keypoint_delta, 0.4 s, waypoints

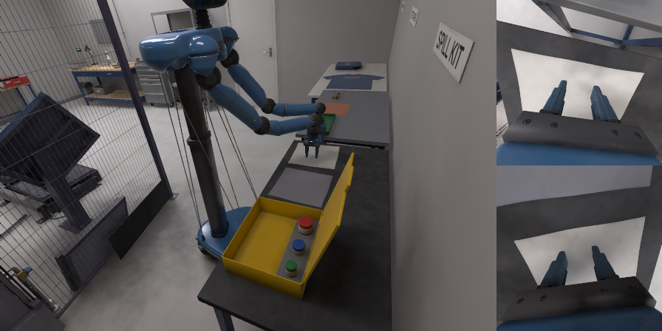R 310 795 1302, 0 100 0, -92 0 39, 47. L 390 795 1485, 0 100 0, 92 0 -40, 47. Base. Camera 1702, -5 54 84, 99 10 0

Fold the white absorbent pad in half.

R501541499 L501541500499501501499501500 B500500500
